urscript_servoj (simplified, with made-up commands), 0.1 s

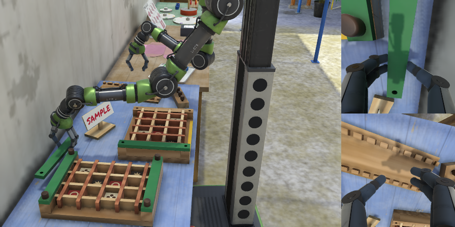R joints 32 -4 119 25 -83 143, 438 -390 150, -1 0 -100, -99 -15 1, 48, tips 0 -33 145, 12 32 147, -12 32 147. L joints 7 30 59 15 -51 152, 712 280 68, 1 4 -100, 97 -25 0, 30, tips 0 22 144, 12 -25 146, -12 -25 146. Torso joints 720. Base. Camera 321 1598 914, -3 -88 -47, -100 3 1
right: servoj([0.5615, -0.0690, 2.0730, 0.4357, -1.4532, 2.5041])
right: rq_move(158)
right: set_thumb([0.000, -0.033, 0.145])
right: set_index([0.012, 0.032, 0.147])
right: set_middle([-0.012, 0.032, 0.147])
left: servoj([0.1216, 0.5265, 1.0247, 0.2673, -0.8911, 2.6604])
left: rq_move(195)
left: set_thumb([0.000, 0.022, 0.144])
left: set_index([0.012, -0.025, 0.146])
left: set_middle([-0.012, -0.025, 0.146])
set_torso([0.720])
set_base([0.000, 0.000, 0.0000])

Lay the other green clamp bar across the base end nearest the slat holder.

right: rq_move(157)
right: set_thumb([0.000, -0.032, 0.146])
right: set_index([0.012, 0.033, 0.147])
right: set_middle([-0.012, 0.031, 0.147])
left: servoj([0.1194, 0.5258, 1.0320, 0.2561, -0.8975, 2.6658])
left: rq_move(224)
left: set_thumb([0.000, -0.007, 0.130])
left: set_index([0.012, 0.002, 0.136])
left: set_middle([-0.012, 0.002, 0.136])
set_base([0.000, 0.000, -0.0002])
